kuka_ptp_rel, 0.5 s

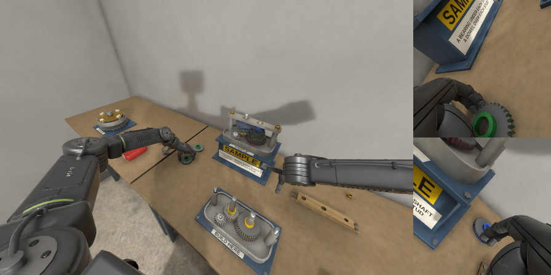R joints 112 27 -129 113 58 -65 112, 529 -108 115, 0 0 -100, 97 -26 0, 79, tips 13 -6 104, 20 85 105, 5 86 105, -8 34 55, -18 33 50. L joints 73 57 -94 68 122 -46 -62, 574 340 12, 0 0 -100, -58 81 0, 54, tips 12 -5 105, 20 -72 105, 5 -72 105, -8 -34 53, -18 -33 48. Torso joints 774. Base. Camera 134 35 576, 72 30 -62, 39 -92 0

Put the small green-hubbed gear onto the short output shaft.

R: PTP_REL {A1 0.07, A2 0.10, A3 -0.02, A4 0.24, A5 -0.10, A6 -0.07, A7 0.14}
R: GRIP(79.2)
L: PTP_REL {A1 6.29, A2 6.00, A3 -0.98, A4 12.63, A5 -6.29, A6 -1.25, A7 11.08}
L: GRIP(39.3)
L: SET_thumb({thumb_x 0.3, thumb_y -1.1, thumb_z -0.5})
L: SET_index({index_x 0.0, index_y 1.2, index_z 0.0})
L: SET_middle({middle_x 0.0, middle_y 1.2, middle_z -0.1})
L: SET_ring({ring_x 0.1, ring_y 0.1, ring_z -2.3})
L: SET_little({little_x -0.1, little_y -0.1, little_z -3.2})
